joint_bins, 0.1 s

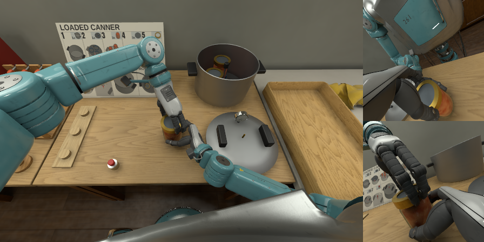R joints 6 29 -49 121 -37 -45 132, 433 -42 833, 48 76 -44, 85 -53 1, 67, tips 15 8 124, 24 89 126, 6 90 125. L joints 89 2 -89 62 118 -88 -95, 434 -41 904, 0 0 -100, 89 45 0, 68, tips 16 -5 124, 23 -88 125, 6 -88 125. Torso joints 278. Base. Camera 150 -15 1321, 56 -12 -82, -21 -98 0

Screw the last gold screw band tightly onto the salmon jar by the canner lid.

128 128 128 128 128 128 128 138 128 128 128 128 128 128 128 128 128 128 128 128 128 128 128 128 149 129 130 128 128 126 128 128 126 128 128 128 128 128
